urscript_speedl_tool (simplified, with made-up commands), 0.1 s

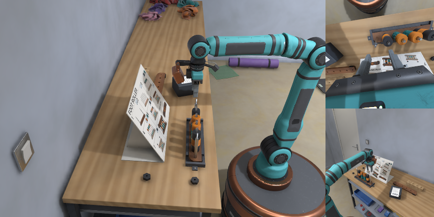R 152 760 1201, -1 100 0, 2 0 -100, 50. Base. Camera 1824, 0 58 81, 100 0 0

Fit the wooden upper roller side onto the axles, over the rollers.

speedl(in_tool([-0.022, -0.233, 0.000, -0.01, 0.00, -0.69]), a=5)
rq_move(136)
set_base([0.000, 0.000, 0.00])
